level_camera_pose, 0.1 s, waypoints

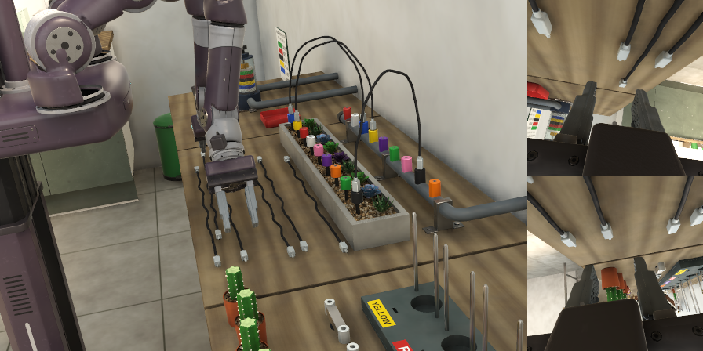R -106 518 1065, 11 73 -67, 99 -1 16, 42. L -195 520 1543, -14 72 67, -98 1 -21, 42. Base. Camera 589, -5 37 93, 99 12 0
R474630516511573433599499516042 L451630636486572567402501479042 B500500500

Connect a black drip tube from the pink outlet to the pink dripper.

R473632515512571431599500517042 L451632636487571569402501481042
